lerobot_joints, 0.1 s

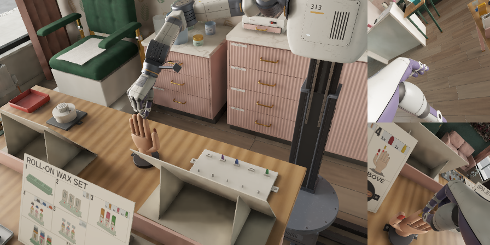R joints 39 76 -43 96 58 -49 33, 578 -482 234, 11 0 -99, 98 -15 11, 0, tips 15 42 123, 17 53 125, 6 45 63, -10 43 56, -22 42 51. L joints 118 63 -93 132 -103 96 -95, 447 252 431, 0 0 -100, -94 -34 0, 96, tips 15 12 123, 21 -106 124, 4 -106 125, -13 -107 122, -28 -104 102. Torso joints 853. Base. Camera 1269 137 913, -65 -43 -62, -50 86 -8
{"right_j1.pos": 39.2, "right_j2.pos": 76.2, "right_j3.pos": -43.4, "right_j4.pos": 96.4, "right_j5.pos": 58.3, "right_j6.pos": -49.1, "right_j7.pos": 33.0, "right_grip.pos": 0, "right_thumb_x.pos": 14.8, "right_thumb_y.pos": 41.5, "right_thumb_z.pos": 123.2, "right_index_x.pos": 16.7, "right_index_y.pos": 52.7, "right_index_z.pos": 124.9, "right_middle_x.pos": 6.5, "right_middle_y.pos": 45.1, "right_middle_z.pos": 63.0, "right_ring_x.pos": -10.0, "right_ring_y.pos": 42.9, "right_ring_z.pos": 56.3, "right_little_x.pos": -21.9, "right_little_y.pos": 41.6, "right_little_z.pos": 50.8, "left_j1.pos": 118.5, "left_j2.pos": 63.0, "left_j3.pos": -93.4, "left_j4.pos": 131.8, "left_j5.pos": -102.9, "left_j6.pos": 96.3, "left_j7.pos": -94.6, "left_grip.pos": 100, "left_thumb_x.pos": 15.0, "left_thumb_y.pos": 12.0, "left_thumb_z.pos": 123.1, "left_index_x.pos": 21.1, "left_index_y.pos": -105.6, "left_index_z.pos": 124.2, "left_middle_x.pos": 4.0, "left_middle_y.pos": -106.2, "left_middle_z.pos": 125.3, "left_ring_x.pos": -12.6, "left_ring_y.pos": -106.9, "left_ring_z.pos": 121.5, "left_little_x.pos": -28.2, "left_little_y.pos": -104.4, "left_little_z.pos": 102.2, "t1.pos": 853.1, "forward.pos": 0.0, "left.pos": 0.0, "turn_left.pos": 0.0}

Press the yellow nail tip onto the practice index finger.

{"right_j1.pos": 38.9, "right_j2.pos": 75.2, "right_j3.pos": -43.9, "right_j4.pos": 95.2, "right_j5.pos": 58.1, "right_j6.pos": -48.8, "right_j7.pos": 32.4, "right_grip.pos": 0, "right_thumb_x.pos": 17.9, "right_thumb_y.pos": 56.2, "right_thumb_z.pos": 117.6, "right_index_x.pos": 19.5, "right_index_y.pos": 36.7, "right_index_z.pos": 118.1, "right_middle_x.pos": 6.5, "right_middle_y.pos": 45.0, "right_middle_z.pos": 62.8, "right_ring_x.pos": -10.1, "right_ring_y.pos": 42.7, "right_ring_z.pos": 56.2, "right_little_x.pos": -21.5, "right_little_y.pos": 41.6, "right_little_z.pos": 50.7, "left_j1.pos": 118.4, "left_j2.pos": 62.3, "left_j3.pos": -93.5, "left_j4.pos": 131.2, "left_j5.pos": -102.9, "left_j6.pos": 96.3, "left_j7.pos": -94.5, "left_grip.pos": 100, "left_thumb_x.pos": 15.0, "left_thumb_y.pos": 12.0, "left_thumb_z.pos": 123.1, "left_index_x.pos": 21.1, "left_index_y.pos": -105.6, "left_index_z.pos": 124.2, "left_middle_x.pos": 4.0, "left_middle_y.pos": -106.2, "left_middle_z.pos": 125.3, "left_ring_x.pos": -12.6, "left_ring_y.pos": -106.9, "left_ring_z.pos": 121.5, "left_little_x.pos": -28.2, "left_little_y.pos": -104.4, "left_little_z.pos": 102.2, "t1.pos": 852.4, "forward.pos": 0.0, "left.pos": -0.1, "turn_left.pos": 0.0}
